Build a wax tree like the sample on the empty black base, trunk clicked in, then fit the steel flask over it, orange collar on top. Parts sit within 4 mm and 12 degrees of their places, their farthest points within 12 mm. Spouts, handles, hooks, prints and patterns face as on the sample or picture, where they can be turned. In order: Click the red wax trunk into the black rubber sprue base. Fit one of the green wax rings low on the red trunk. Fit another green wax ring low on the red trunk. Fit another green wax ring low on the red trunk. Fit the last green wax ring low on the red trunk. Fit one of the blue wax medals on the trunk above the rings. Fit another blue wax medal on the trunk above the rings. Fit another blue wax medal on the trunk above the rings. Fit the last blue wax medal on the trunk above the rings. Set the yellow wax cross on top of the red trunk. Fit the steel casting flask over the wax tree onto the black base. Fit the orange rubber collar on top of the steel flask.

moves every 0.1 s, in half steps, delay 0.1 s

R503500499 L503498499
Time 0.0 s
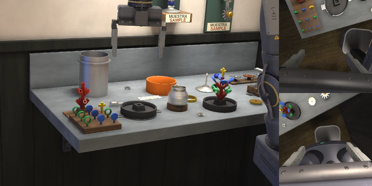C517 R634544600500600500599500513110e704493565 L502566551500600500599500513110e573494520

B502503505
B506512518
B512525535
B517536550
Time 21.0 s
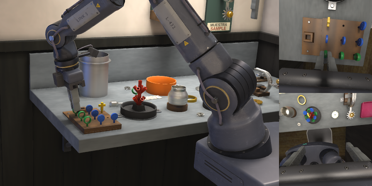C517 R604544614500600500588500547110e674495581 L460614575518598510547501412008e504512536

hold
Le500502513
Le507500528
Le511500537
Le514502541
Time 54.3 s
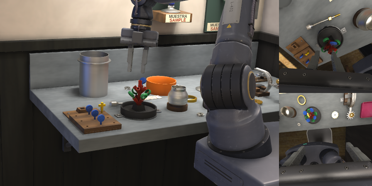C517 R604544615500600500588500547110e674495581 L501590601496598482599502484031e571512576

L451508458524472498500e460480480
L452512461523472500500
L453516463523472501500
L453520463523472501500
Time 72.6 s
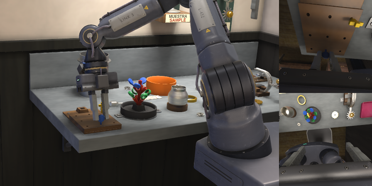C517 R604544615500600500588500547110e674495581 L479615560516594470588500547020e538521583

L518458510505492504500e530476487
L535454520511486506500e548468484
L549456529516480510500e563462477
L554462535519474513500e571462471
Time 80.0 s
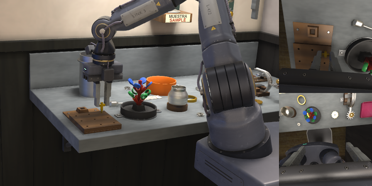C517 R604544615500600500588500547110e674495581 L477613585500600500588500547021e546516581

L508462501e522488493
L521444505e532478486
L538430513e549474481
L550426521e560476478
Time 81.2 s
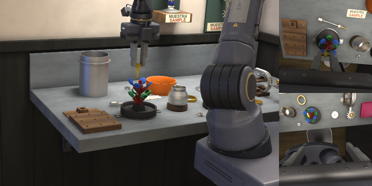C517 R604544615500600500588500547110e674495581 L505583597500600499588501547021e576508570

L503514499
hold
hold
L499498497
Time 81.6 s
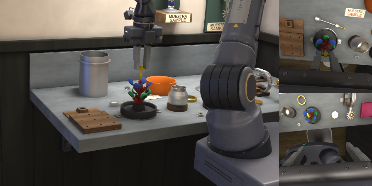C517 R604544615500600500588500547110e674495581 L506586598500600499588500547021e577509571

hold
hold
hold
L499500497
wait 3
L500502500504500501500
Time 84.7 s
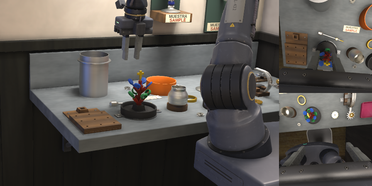C517 R604544615500600500588500547110e674495581 L496580610495599509587500550037e571509574

L432492581516492510540e448526535
L432494581516492510540e446530534
L431496580516492510539e444534536
L432500576516494510500e445538532
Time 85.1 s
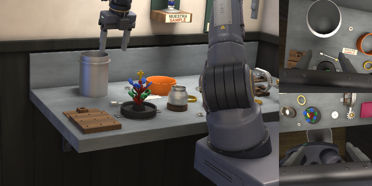C517 R604544615500600500588500547110e674495581 L480579628488598518583500555077e559515581

L435502573514494509500e445542530
L445508564512494508500
L457514551510496508500
L475516530
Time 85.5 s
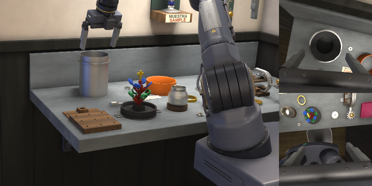C517 R604544615500600500588500547110e674495581 L467580643481595526581500559110e548524588

L489518513
L497510503502500501500
hold
hold
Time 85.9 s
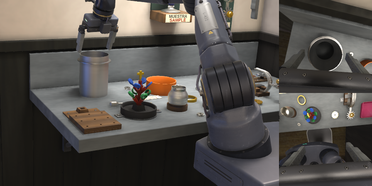C517 R604544615500600500588500547110e674495581 L465583646480594527581500559110e544527590

hold
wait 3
L503498499
hold
hold
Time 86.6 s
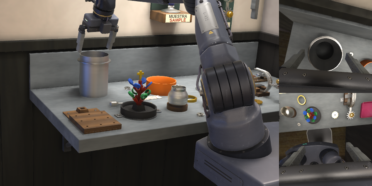C517 R604544615500600500588500547110e674495581 L465583646480594527581500559110e544527590

hold
L501508498
L501518498
L503524499
L503524499
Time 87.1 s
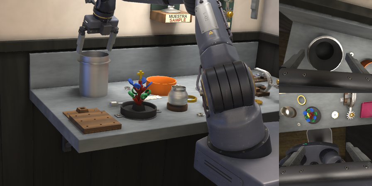C517 R604544615500600500588500547110e674495581 L465585646480594527581500559110e545527590

L501520498
L501514498
L501508498
hold
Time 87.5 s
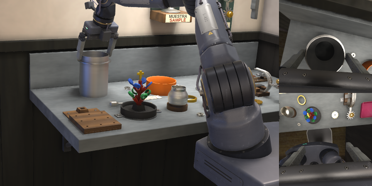C517 R604544615500600500588500547110e674495581 L465590646480594527581500559110e545528591

hold
L501498496500498500460
L501498496500498500460
L501498498500500500460
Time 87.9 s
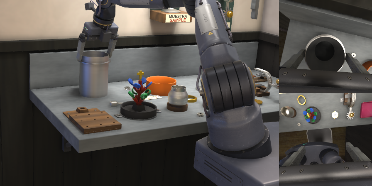C517 R604544615500600500588500547110e674495581 L465590646480594527580500560110e545529591

L501498498500500500460
L501498498500500500490
L501498498500500500490
L501498498500500500490
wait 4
L501476498
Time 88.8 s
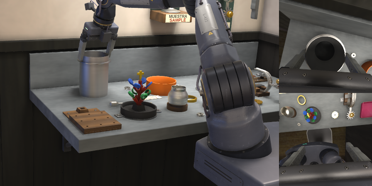C517 R604544615500600500588500547110e674495581 L465590646480594527580500560100e545529591

L501450498e497492495
L501418498e494484487
L506398494e492476480
L522400472
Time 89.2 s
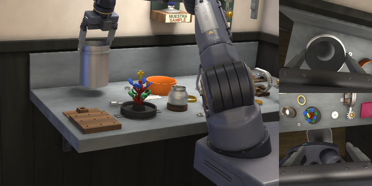C517 R604544615500600500588500547110e674495581 L465578646480594527580500560100e544527589

L542416451
L558430435502502501500
L563440426e573444453
L567450421e576452450
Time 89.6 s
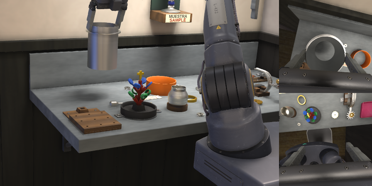C517 R604544615500600500588500547110e674495581 L475561635480594528581500559100e552515581

L568456419e574456443
L568460418e572462438
L570464418e572468436
L570470418500502500500e573474434
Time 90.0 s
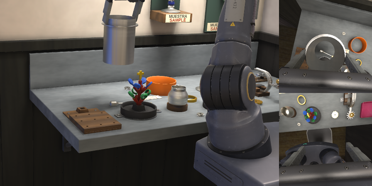C517 R604544615500600500588500547110e674495581 L489553618480594528581500559100e569506569

L569474420
L560484428
L547496442
L532508462
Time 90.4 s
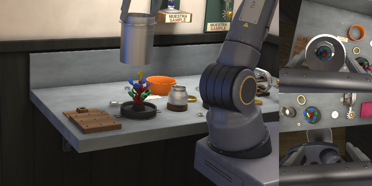C517 R604544615500600500588500547110e674495581 L503549602480594528581500558100e584501555

L518514479
hold
hold
hold
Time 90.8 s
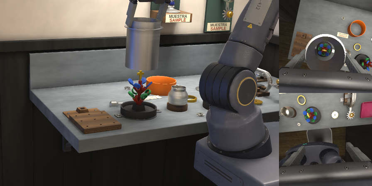C517 R604544615500600500588500547110e673495581 L506551598480594528581500558100e589501550

hold
L501512496
L501530498e505506510
L501542498
L499546497
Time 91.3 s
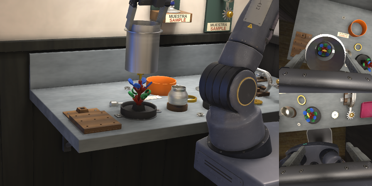C517 R604544615500600500588500547110e674495581 L506555598480594528581500558100e589502551

L501558496
L501566496
L501574496e496508518
L501572496
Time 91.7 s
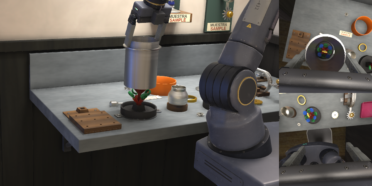C517 R604544615500600500588500547110e674495581 L506568599480594528581500558100e589503553

L501558496
L501544496
L501532496
L501522496
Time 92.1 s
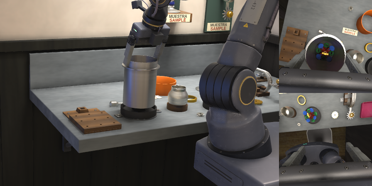C517 R604544615500600500588500547110e674495581 L505582598480594528581500558100e587504557

L501516496
L501522496
L501530498
L501532496
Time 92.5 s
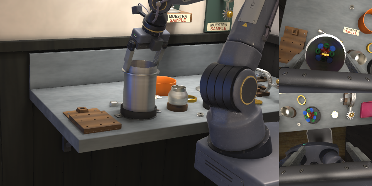C517 R604544614500600500588500547110e674495581 L505585598479594529581500558100e586503557

L501530496
hold
hold
hold
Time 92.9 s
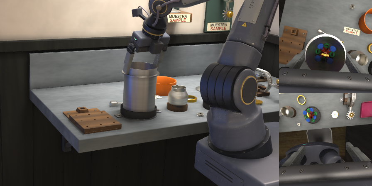C517 R604544614500600500588500547110e674495581 L505587598479593529581500558100e586503557

L501512496e499506515
L501506496497500497510e502506511
L501504496e499504508
L501502498e498502506
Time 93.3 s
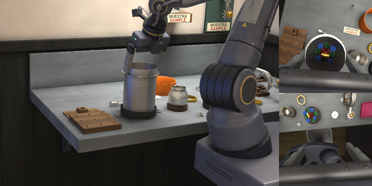C517 R604544615500600500588500547110e674495581 L505587598479593529581500558102e587504558

Le497500503
L503500499498500499500
hold
hold
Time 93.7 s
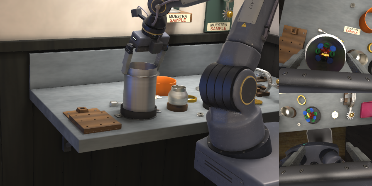C517 R604544615500600500588500547110e673495581 L505587598480594528581500558110e586504558

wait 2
R517500506 L501480498
R535500516 L501460503
R548498521 L506454527496502499500
R551498524 L510460556493504496460
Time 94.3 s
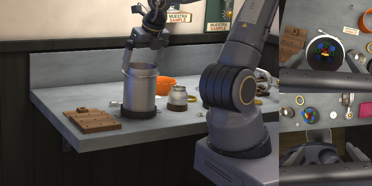C517 R607544617500600500588500547110e675496580 L506583599480594528581500558110e587504557

R540500520 L512480582490504492460e487524551
R528500512 L514498596488506492460e477532566
R513500505 L515512598486508491500e470538570
L515522598487508489460e464542570
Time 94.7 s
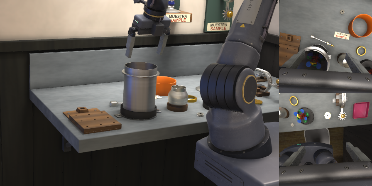C517 R616544621500600500588500547110e680497577 L508578615485597521583501555103e585509567

L516530596489506490460e462546569
L516536596488506492460e458552568
L514544589486508491460e455558565
L513550585488508492472e449564563
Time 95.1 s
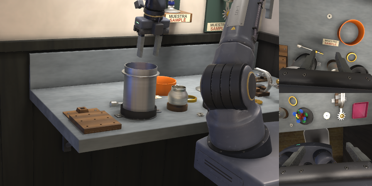C517 R616544621500600500588500547110e680497577 L512585637493599510586501551046e577519582

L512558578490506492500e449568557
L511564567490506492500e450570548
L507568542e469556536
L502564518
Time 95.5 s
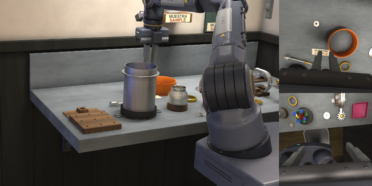C517 R616544621500600500588500547110e680497577 L514597654499600500588501547018e566534595

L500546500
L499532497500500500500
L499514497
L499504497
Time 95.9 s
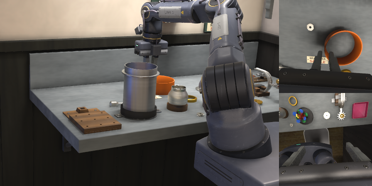C517 R616544621500600500588500547110e680497577 L515608657500600500589500546018e565539598

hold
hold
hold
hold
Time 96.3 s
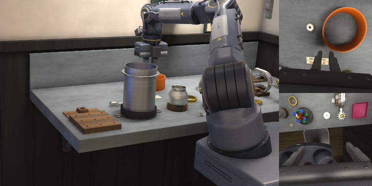C517 R616544621500600500588500547110e680497577 L515609657500600499589500546018e565539598

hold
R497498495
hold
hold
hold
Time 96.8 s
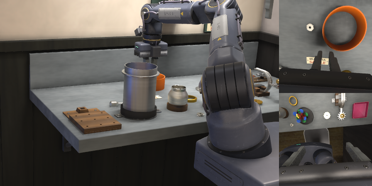C517 R616544621500600500588500547110e680497577 L515609657500600500589500546018e565539598

L492490510
L482484521
L471480535
L464482543
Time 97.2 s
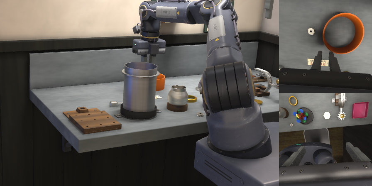C517 R616544621500600500588500547110e680497577 L512607660500600499589501546018e561541598

L465494541
L472510533
L485516520
L494514506
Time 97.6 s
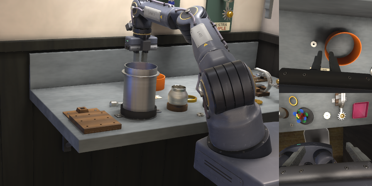C517 R616544621500600500588500547110e680497577 L505607669500600499589501546018e545550601

L500508500
L501502498
hold
hold
L499508497
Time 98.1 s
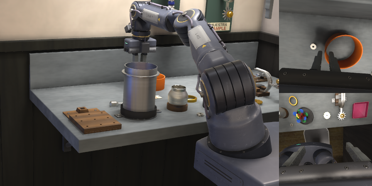C517 R616544621500600500588500547110e680497577 L505609670500600499589500546018e543552601

L499518497
L501524498
L501524498
L501522496
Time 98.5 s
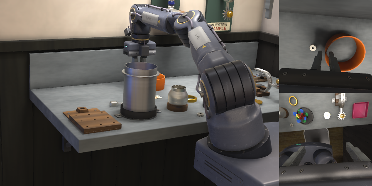C517 R616544621500600500588500547110e680497577 L505612670500600500589500546018e544553602

L501516496
L501506498
hold
hold
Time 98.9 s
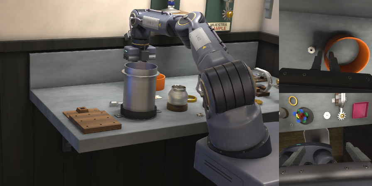C517 R616544621500600500588500547110e680497577 L505616670500600500589500546018e545554602

L499500497501500498482
hold
hold
hold
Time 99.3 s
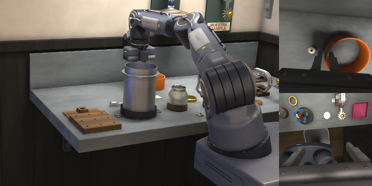C517 R616544621500600500588500547110e680497577 L505616670501600500589500546018e544555602

hold
L501498496
hold
hold
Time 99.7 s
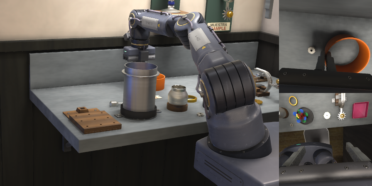C517 R616544621500600500588500547110e680497577 L505616670501600500589500546004e544554602

hold
L499476496
L499452489e508478494
L497430465e531450489
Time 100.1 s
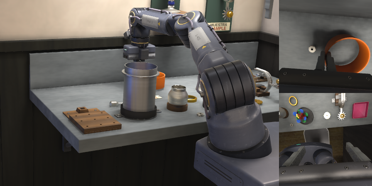C517 R616544621500600500588500547110e680497577 L505613669501600500589500546004e544554602

L493422441e544430481
L492418425
L489422420
L487426413
